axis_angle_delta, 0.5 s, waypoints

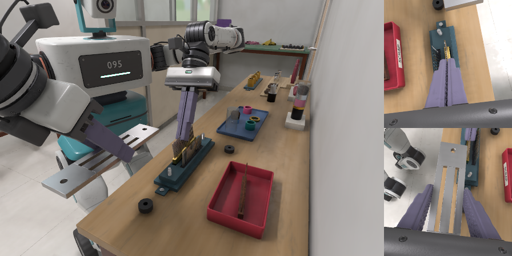R 495 -186 124, -20 58 -79, 95 33 0, 51. L 475 -4 74, 27 -47 -84, -94 -32 -12, 1. Base. Camera 813 -307 326, -63 63 -45, 70 72 2

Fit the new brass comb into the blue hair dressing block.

right position: 0.0 0.0 0.1; rotation: -0.32 0.89 -0.32 0.1; gripper: 4.1
left position: 0.1 -0.2 -0.7; rotation: -0.47 0.88 0.02 3.0; gripper: 0.0
